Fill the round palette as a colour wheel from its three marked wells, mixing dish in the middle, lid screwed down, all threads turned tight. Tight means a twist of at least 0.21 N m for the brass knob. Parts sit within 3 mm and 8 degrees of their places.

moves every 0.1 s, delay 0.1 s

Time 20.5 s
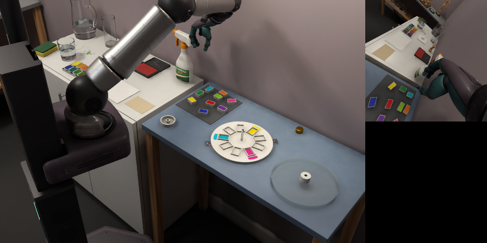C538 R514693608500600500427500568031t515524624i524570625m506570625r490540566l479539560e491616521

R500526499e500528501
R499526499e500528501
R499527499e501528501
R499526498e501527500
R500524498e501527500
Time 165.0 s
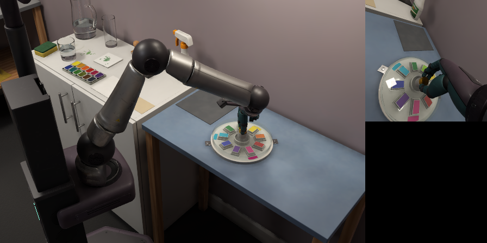C538 R549730532500600500505500600020t517530624i523564625m505564624r490542558l479540552e474637495

R499499501500521500500
R499498501500529500500
R500498501500535499500r500501499l500501499
R500499500501539499500
R500499500501542499500t506528489
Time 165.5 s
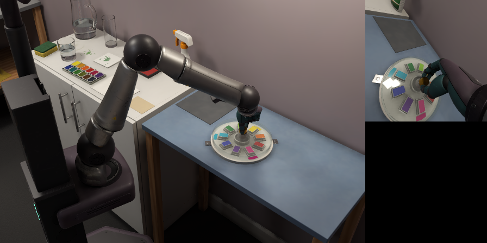C538 R549731533499600499539501592019t511529624i524563624m505564624r490543556l478542551e465633496

R501498500500542499500
R501498499500537499500t512527490i498491497m500487495
R502498498500531499500
R501498499500520499500t515526491
hold
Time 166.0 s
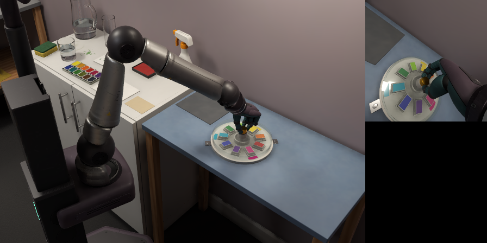C538 R549731533499600500580501560018t507531623i524562625m506565625r490543556l478542551e456630501

Rt516525492i497489496
hold
Rt517524492m499488495
Rt517523492
Rt509512497i499494498m500495498
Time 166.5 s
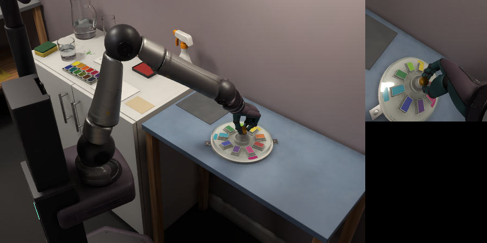C538 R549731532500600499583500556018t509531623i524564625m505564624r490543556l478542551e456630501

R499498501t499500500i500499500m501501500
Rt499498500i500502500m501503500
Rt499496500i500504500m500505500
Rt503489500i500510500m500511500r500499502l500499501
Rt506487500i500510500r500497503l501497503
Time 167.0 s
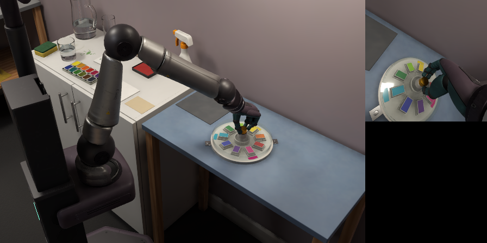C538 R549730533500600500583500556030t508525624i524569625m506570625r490543556l478542551e455630501

Rt506491500r500498506l500499504
Rt504498500r500499504l500499503
Rl500501504
Rt501501501r500500502l501499504
R499499499m500500501r500500502l501499504
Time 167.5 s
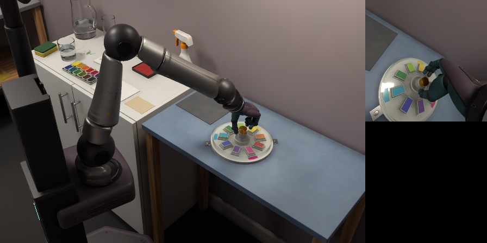C538 R549730533500600500583500556044t514517624i524576625m506576625r490540562l478540557e455630501

R499498499r500500502
R499493499t501500500r500500502
R500486499r500500502
R497474498r500500502
R492461496
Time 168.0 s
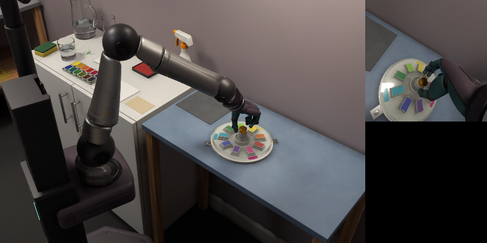C538 R549727533500600500583500556044t515517624i524576625m506576626r490540565l479539559e453629501

R481454492
R467455488
R456460483
R450464480
R453469481
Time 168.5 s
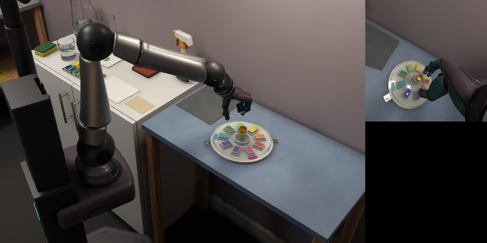C538 R536709528501600500583500555044t515517624i524576625m506576626r490540566l479539559e434625491

R463477485
R476485490
R488493495
R495497498
hold
